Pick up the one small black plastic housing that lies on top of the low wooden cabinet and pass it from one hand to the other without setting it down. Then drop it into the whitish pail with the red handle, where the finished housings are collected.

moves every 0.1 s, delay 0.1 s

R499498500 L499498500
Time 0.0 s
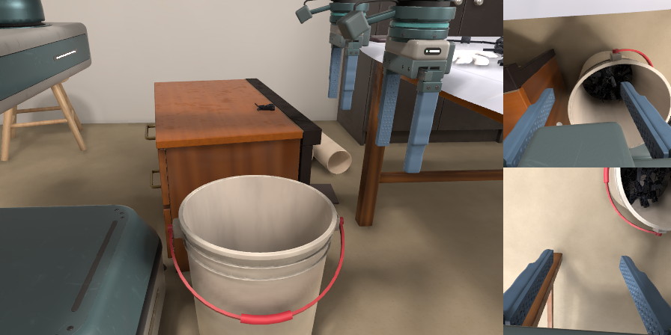C524 R548549364500600500493500600080e523486360 L544549435500600500508500400080e518486433

R495498505501502501500 L497498505
R487498513503505503500 L494498514500499500500
R477498522505508506500 L490498525500498500500
R468496529507511509500 L485498534500498500500
R463495533507513512500 L482498538500498500500
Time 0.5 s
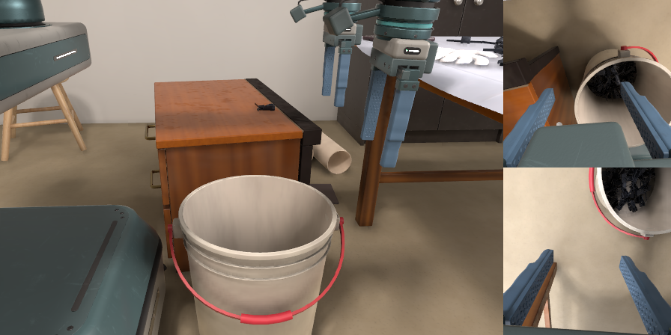C524 R541549371494600505502495600080e520486362 L541549442500600500510500400080e516486437

R461493534506513513500 L480498538500497500500
R461492533506513513500 L479498538
R461491533506513513500 L479498539500498500500
R464489534505513514500 L480498539500497500500
R469488536505512514500 L481498538501497500500
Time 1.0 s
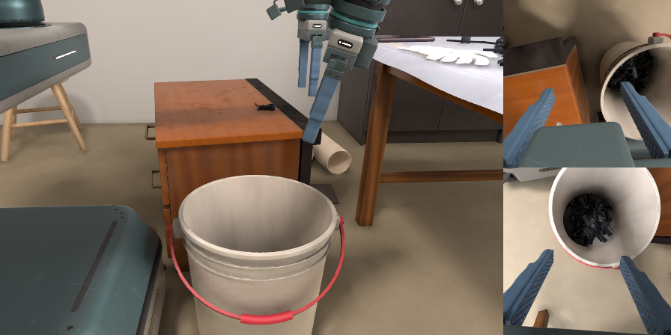C524 R521546388475595519527488595080e513486369 L530549462500600499514499401080e507486454

R476487538505513513500 L481499539501497500500
R481487541505514512500 L482498540501497500500
R488486543505515511500 L484499540500497500500
R494486546505515511500 L485498540500498500500
R502486548505515510500 L485498541500498500500
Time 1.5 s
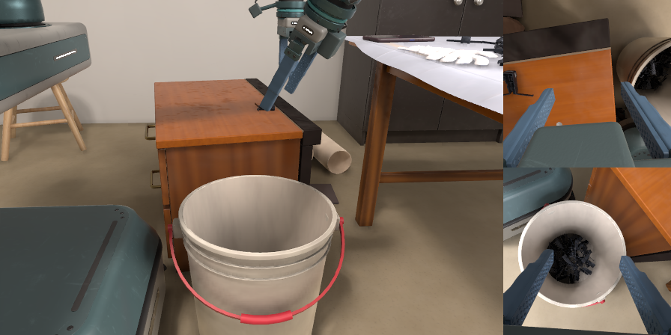C524 R511540409462585535553489584080e511487378 L521549483500600500519500402080e498487471

R507485551505515510500 L486498541501497500500
R510485551505516510500 L486499541501497500500
R511484551506515510500 L485499540500497500500
R510484546505514510500 L485498537
R507485538504511509500 L487498530501498500500
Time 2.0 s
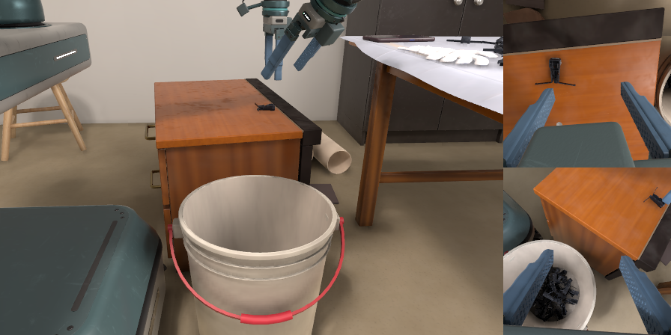C524 R515533436459574553575494566080e517487392 L514549504500600499524499403080e493487489

R505488528503509507500 L490498523
R503491520503506505500 L492498516501499500500
R501494511502504503500 L495498509500499500500
R500497504 L498498503
hold
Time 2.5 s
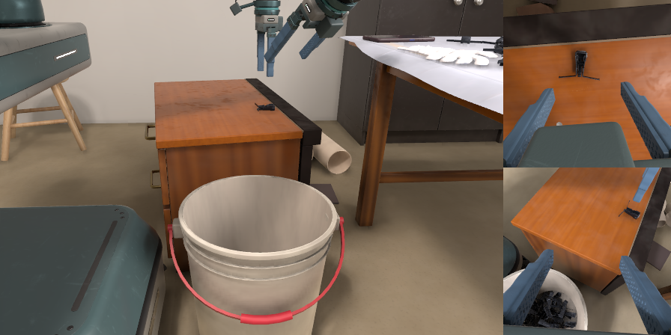C524 R517529447458568560582500557080e521486399 L510549514500600500526500403080e489486498

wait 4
L499498499
hold
hold
hold
R499501500 L500501500
R499508500e500510500 L500508500e500510500
R499517499e500518500 L499517499e500518500
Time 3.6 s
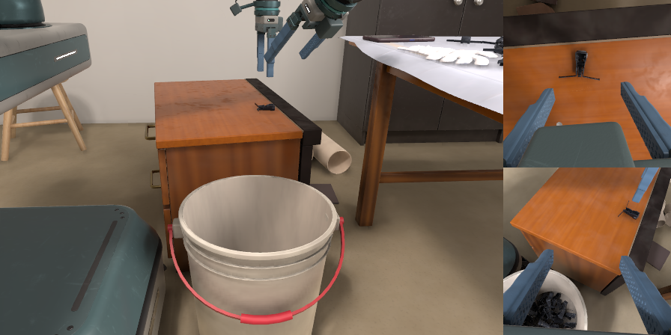C524 R517530448458568561583500556080e521487399 L510550514500600500526500403080e489487498

R500524499e500523501 L499524499e499523499
R500527499e499524502 L499527499e500524500
R500527500e499523502 L500527500e500523500
R499523500e500523501 L500524500e500523500
R499516500e501520499 L500518500e500520500
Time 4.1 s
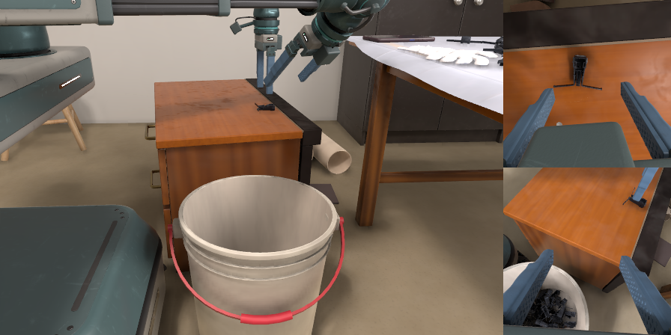C524 R517543447459569560583500557080e520498399 L510562513500600500526500403080e489498498

R499507499e501511499 L499509499
hold
hold
hold
L500498500
L500498501500501500460
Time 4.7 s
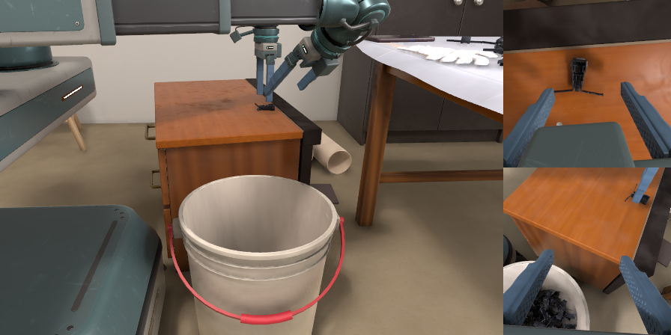C524 R517546447458568561583500557080e520503399 L509566513500600500526500403080e489503498

L499498502500504500500
L499498504500507500500
L499498506500510500500
L498498507500511500500
L498498505501509499500
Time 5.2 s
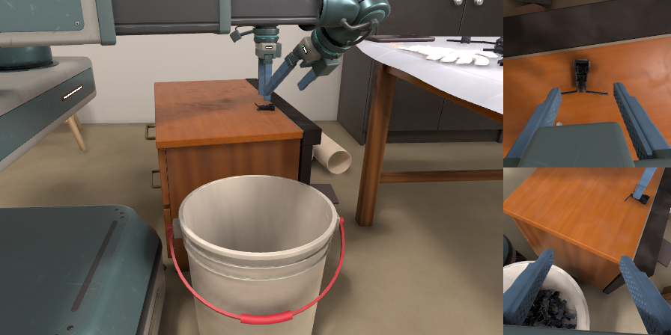C524 R517546447458568561583500556080e521503399 L509566515500600500517500401056e489503500

L499498503501506499500
L500498501500504500500
hold
L499498499500500500500
L499498499
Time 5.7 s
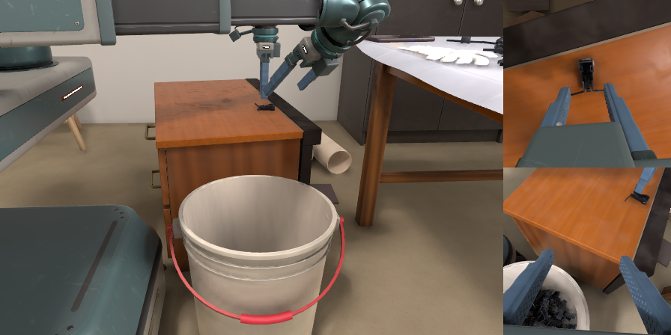C524 R517546447458568561583500556080e521503399 L509566517500600500506500400040e489503501

R500499500 L500499500
R500505500e501506501 L500504500e500506500
R500513499e500514500 L500512500e500514500
R499519499e500520500 L499519499e500520500
R499520499e500521500 L499519499e500521500
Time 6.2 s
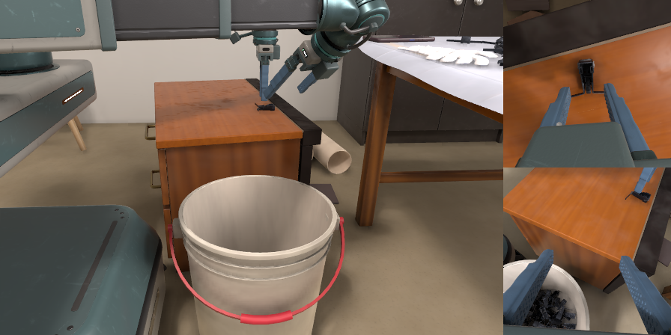C524 R517548447458568560583500557080e521506399 L509568517500600500507500400040e489506501

R499515500e500516500 L499514499e500516500
R500506500 L500506500
hold
L500497500
hold
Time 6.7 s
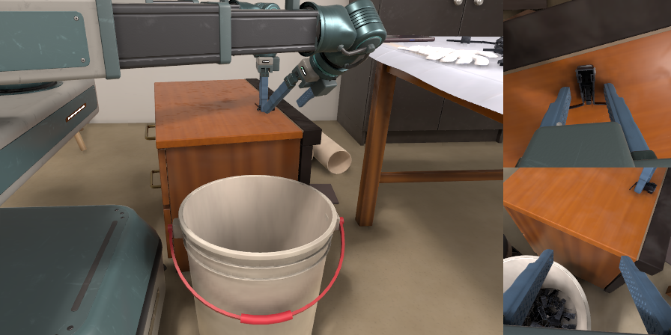C524 R517555447458568561583500556080e521512399 L509575517500600500507500400040e489512501

hold
L500498500500500500474
hold
hold
L499498499
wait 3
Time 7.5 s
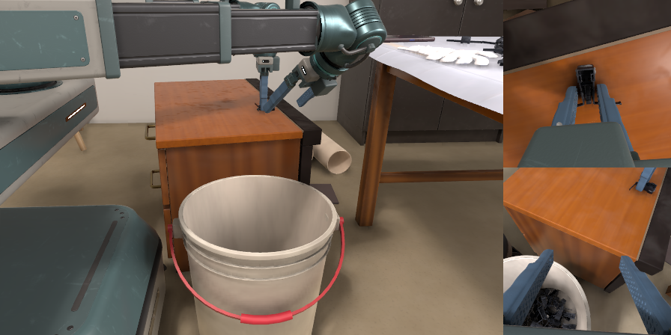C524 R517555447458568561583500556080e521512399 L509575517500600500507500400017e489512501

hold
L500498500500500500497
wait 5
R499498499 L499497499
R499493499e500494500 L499492499e499494499
R500485500e500486500 L500484500e500486499
R500479500e501481501 L500479500e500481500
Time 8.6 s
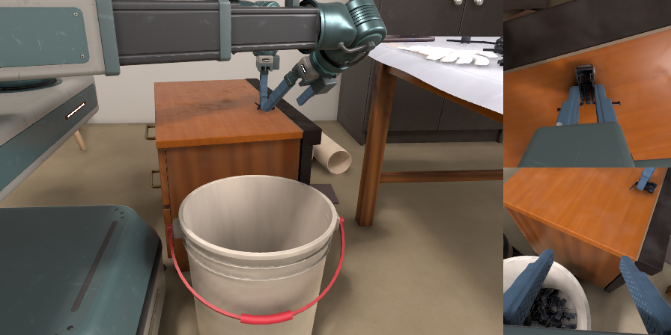C524 R517553447458568561583500556080e520511399 L509574517500600500507500400016e489511501

R500480500e500481500 L500480500e500481499
R499487499e500488500 L499486499e499488499
hold
hold
L500499499
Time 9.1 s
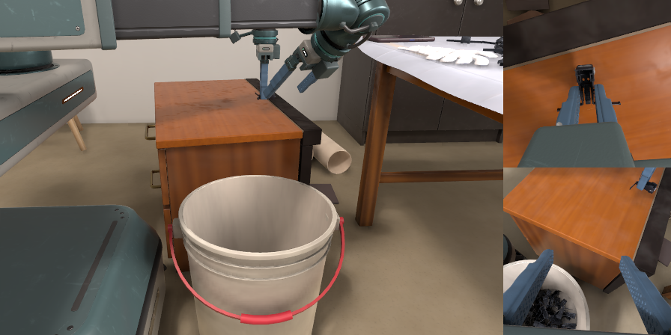C524 R517547447458568560583500556080e521504399 L509567517500600500507500400016e489504501

L501499493499503498500
L501498486496507496500
L501497477494511495500
L501496472493513493500
L501495469493514492500
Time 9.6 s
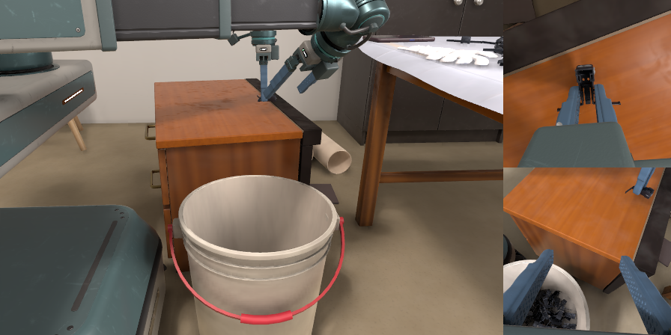C524 R517547447458568561583500557080e521505399 L510567510505600493495494400016e487505499

L501494469493515492500
L502493469493515492500
L501492469493514491500
L500491470493514490500
L500491470494514490500
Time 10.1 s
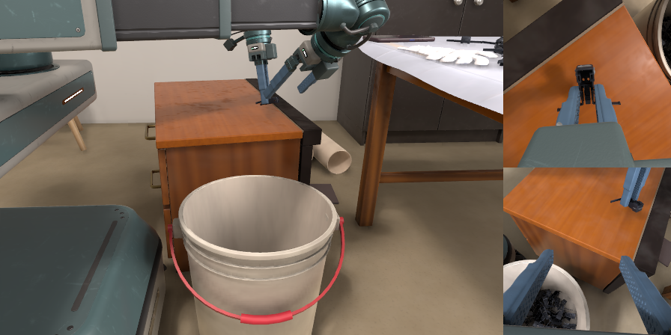C524 R517547447458568561583500557080e521505399 L510565494516596478468484407016e481505493

L500490470494514490500
L500489470494514489500
L500488471495514489500
L500488471495514489500
L500487470495513488500
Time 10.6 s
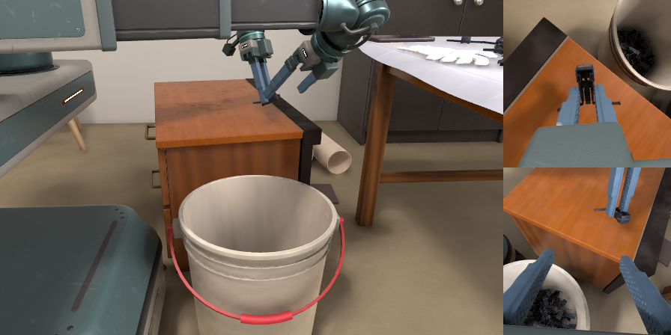C524 R517547447458568561583500557080e521505399 L511561479526589463443484420016e474505487

L499486470495512488500
L499485470496512487500
L500485470496513487500
L502484467496512487500
L504484466496511487500
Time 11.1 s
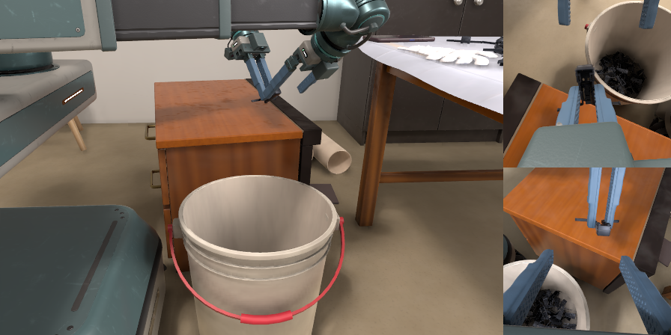C524 R517547447458568561583500557080e521505399 L511554463535579450423494436016e469505480

L508488467498507491500
L512494472499503496500
L512497479
L508498486
L504498493
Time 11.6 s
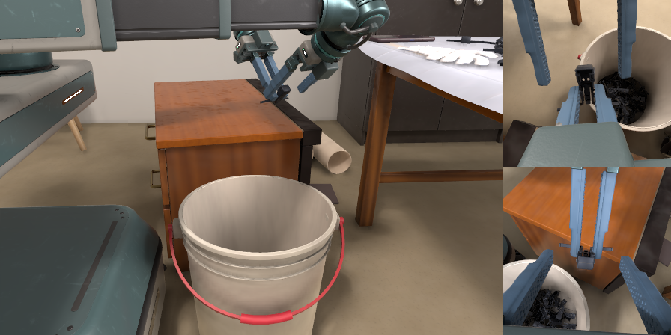C524 R517547447458568561583500557080e521505399 L516551449539574444418500443016e470505471

hold
hold
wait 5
R500498497500499500460
R501498495500499500460
R501498496500499500460
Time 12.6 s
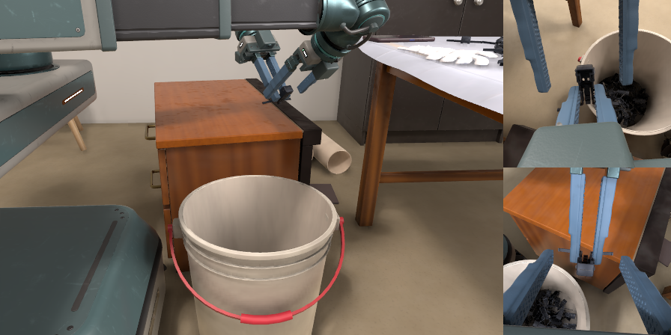C524 R517547447458568560582500557080e521505399 L517551448539574444418500443016e470505470

R500499499500500499460
R500499500500500499460
R499498500500500500471
hold
L499498500
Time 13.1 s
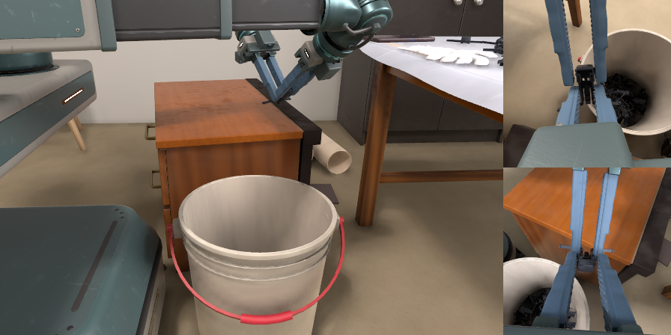C524 R518547446458568560582500557019e521505398 L517551448539574444418500443016e470505470

R500498500500500500496
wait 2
L499498499500501500540
L499498499500501500540
L499498499500500500540
L499498500501500500540
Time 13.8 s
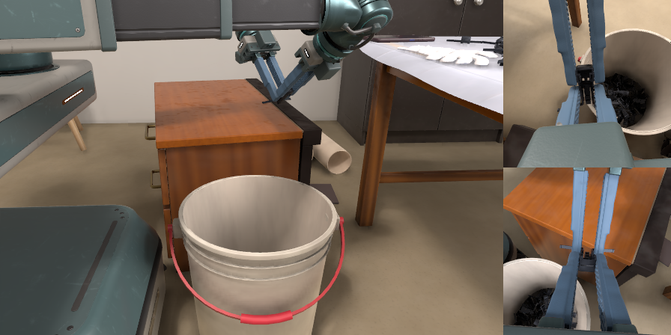C524 R518547446458568560582500557019e521505398 L517551448538573444418500443016e471505470

L499498500501500500540
L500498500500500500540
L500498499500500500535
hold
hold
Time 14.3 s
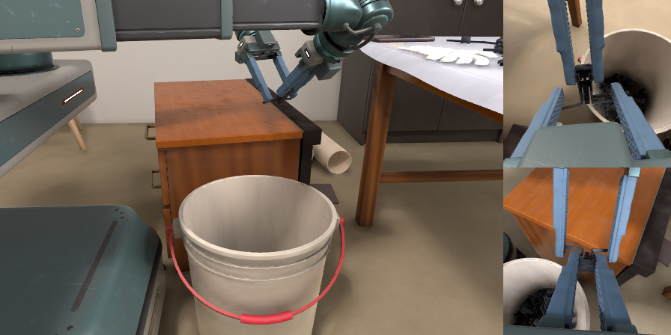C524 R518547446458568560582500557019e522505398 L517551448539573444418500443057e470505470

hold
hold
hold
L498495503498500499500
L495489507495500497500
L492481511491500494500
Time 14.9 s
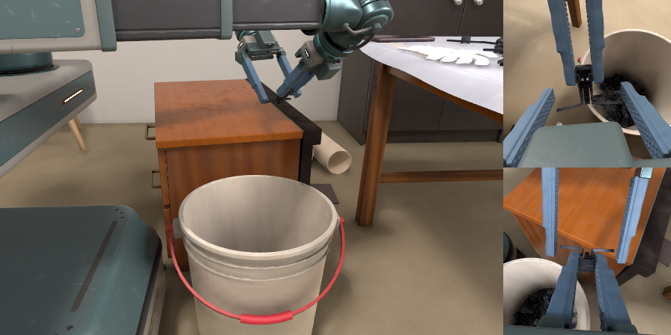C524 R518547446458568560582500557019e521505398 L516550448539573443418500443080e470505471

L491473513487500492500
R497502496498500498500 L491466513484499491500
R494508489495500496500 L492463513483499491500
R489514480492500494500 L492462513483499491500
R486519472488501492500 L491461514484500490500
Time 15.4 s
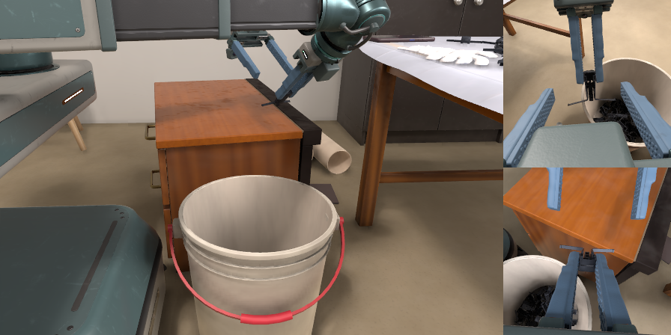C524 R517549444459570558582500557019e519505397 L512537455548552429418498443080e463505483

R485521466486501490500 L489459516484500489500
R486521463485500490500 L487458518484500488500
R487519462485500490500 L486460518486500489500
R487518461485500490500 L486466516489500489500
R489514463487500490500 L488473513492500491500
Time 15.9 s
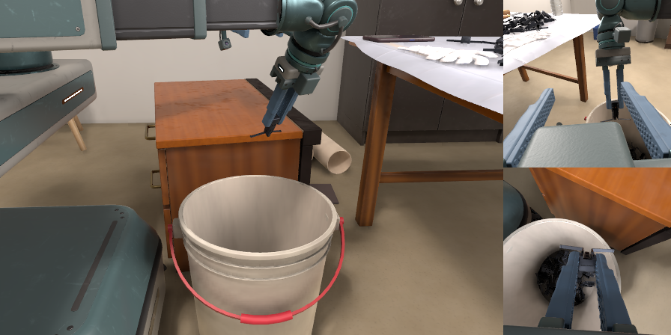C524 R510559428472587540582500557019e505504392 L507518464555521419418497443080e455504495

R491510468489500492500 L491480509494500494500
R493507475491500494500 L495487506496500496500
R495505482493500495500 L497493502
R497502489496500497500
hold
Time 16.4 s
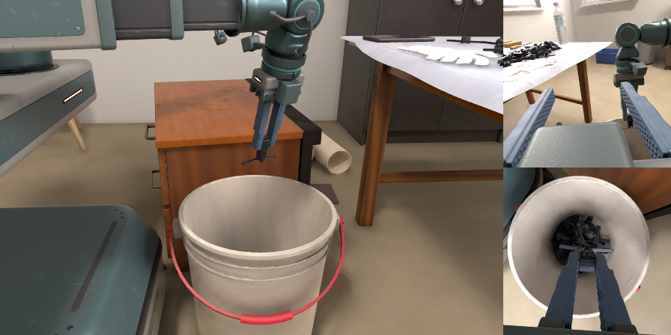C524 R506565413485596523583500556019e493504387 L503509468557507418418501443080e451504499

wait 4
L500499499
hold
hold
hold
R499501499 L500501500
R499506499e500507500 L500505500e501507501
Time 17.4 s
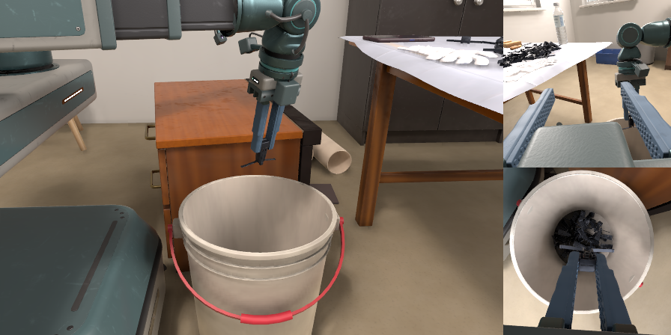C524 R505565411486597521583500556019e492504387 L503509468557507418418501443080e451504499

R499512500e500513500 L499512500e500513500
R500519500e500519501 L499519499e500519500
R500525500e499523502 L499525499e500523500
R500529500e499524503 L500528499e501524500
R500528500e499523502 L500527500e501523500
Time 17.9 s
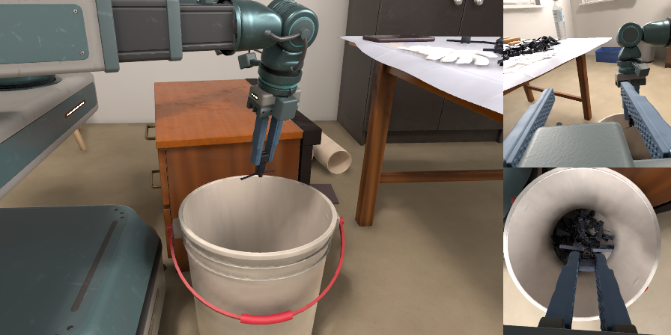C524 R505573411486597521583500556019e492512387 L503517468557508418418501443080e451512499

R500528499e499523501 L500526500e501523501
R500528499e500523500 L499525500e500523500
R499528499e500523500 L499524499e500523500
R499527500e500523500 L500524499e501523500
R500527500e500523501 L500524499e501523500
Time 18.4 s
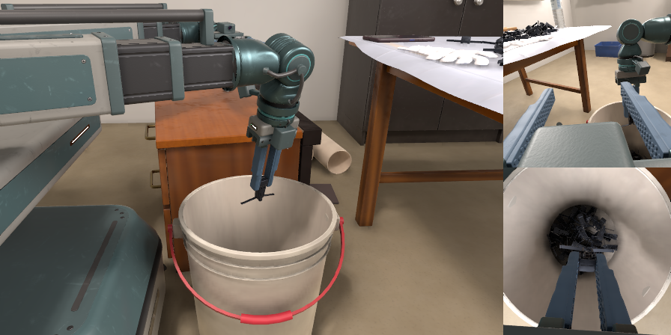C524 R505585411487597520583500556019e491525387 L503531468557509418418501443080e451525499

R500527500e501523501 L500523500e501523501
R500525500e501523500 L499521500e500523501
R500521500e501523498 L499517500e500523501
R500513499e501515498 L499511499e500515500
hold
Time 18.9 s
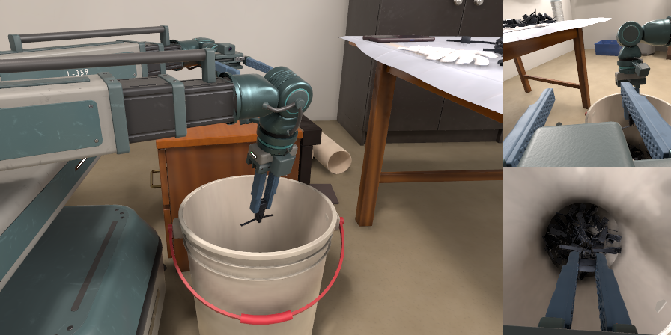C524 R505598412486597521583500556019e492537387 L503542468557507418418501443080e451537499

hold
L500498500
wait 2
R500499500500500500540
R500499500500500500540
R500499500500500500540
R499499500500500500540
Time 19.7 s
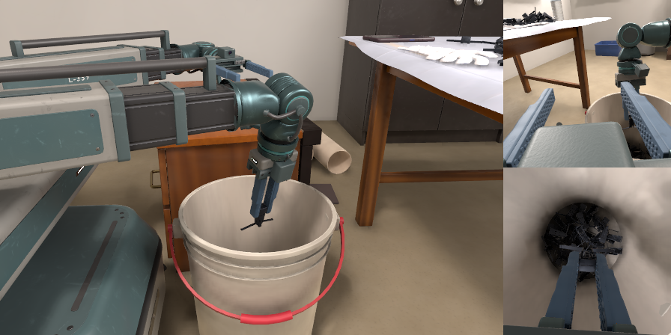C524 R505599411486597521583500556019e492538387 L503543468557507418418501443080e451538499

R499499500500500500540
R500499500500500500540
R500499500500500500539
hold
hold
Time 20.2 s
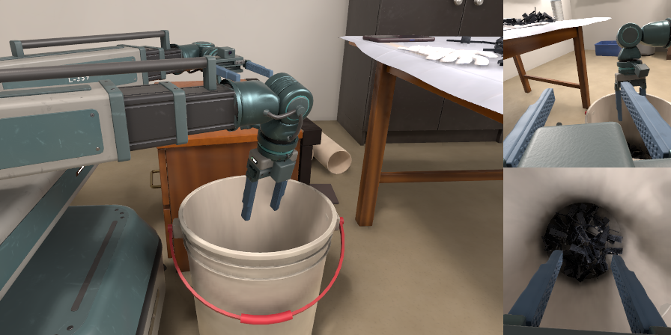C524 R505599411486597521583500556059e492538387 L503543468557507418418501443080e451538499

hold
hold
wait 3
R501496498503500503500
R502493496507500506500
R504489493510500509500
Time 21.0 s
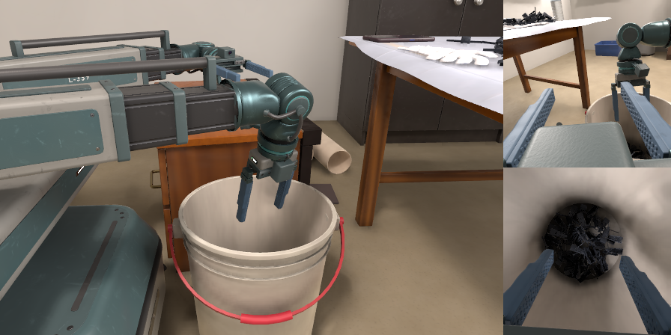C524 R505599411484596522583500556080e493538386 L503543468557507418418501443080e451538499

R505485491513500511500
R507482490515501511500
R507479490515500510500
R507480490514500508500
R506482491512500506500
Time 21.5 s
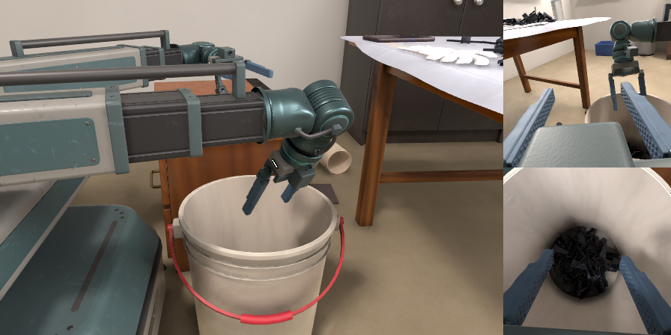C524 R508591407468584543582502556080e504538373 L503543468557507418418501443080e451538499

R505486493509500504500
R503490495506499503500
R502494497503500501500
hold
hold
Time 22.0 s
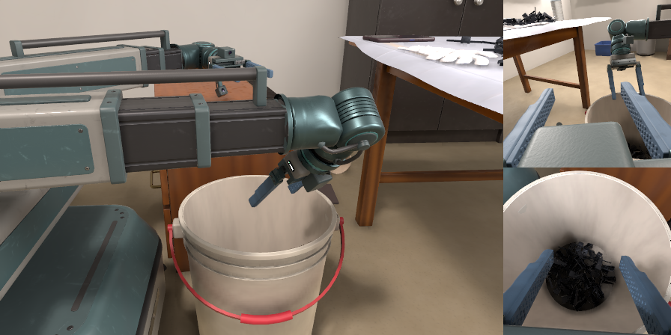C524 R511585404462575555582500557080e510538364 L503543468557507418418501443080e451538499

hold
hold
hold
hold
hold
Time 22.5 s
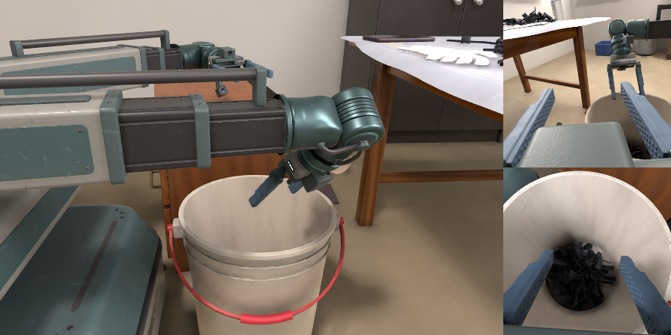C524 R511585404463575555582500557080e509538364 L503543468557507418418501443080e451538499

hold
hold
hold
hold
hold
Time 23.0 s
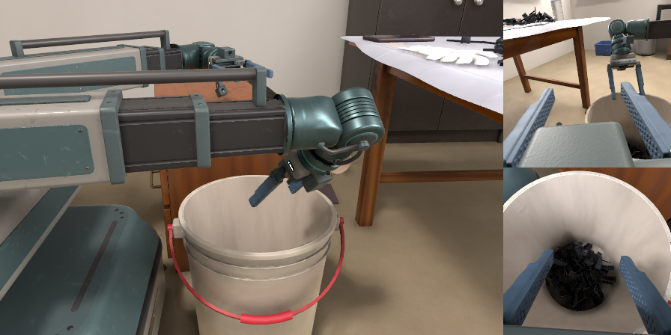C524 R511585404463575555582500557080e509538364 L503543468557507418418501443080e451538499

done
